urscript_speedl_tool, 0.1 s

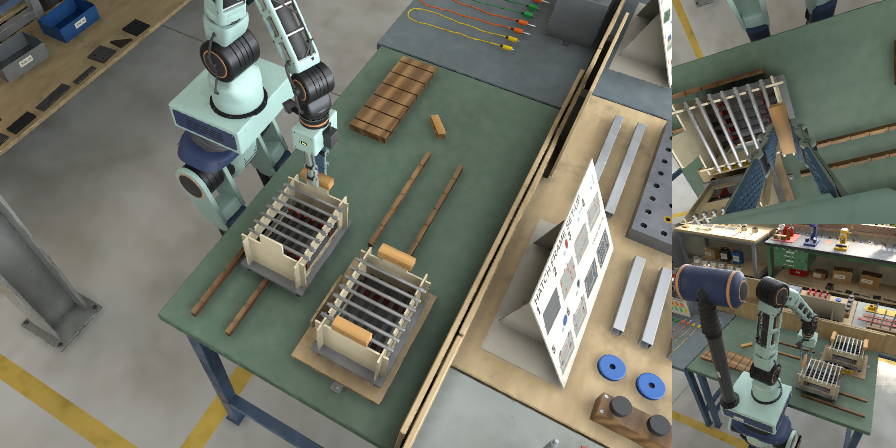R -46 1041 876, 1 100 0, 50 0 86, 23. Base. Camera 1231, 0 82 58, 100 0 0

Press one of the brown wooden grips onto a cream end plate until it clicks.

speedl(in_tool([0.000, 0.000, 0.000, 0.00, 0.00, 0.00]), a=5)
rq_move(255)
set_base([0.000, 0.000, 0.00])
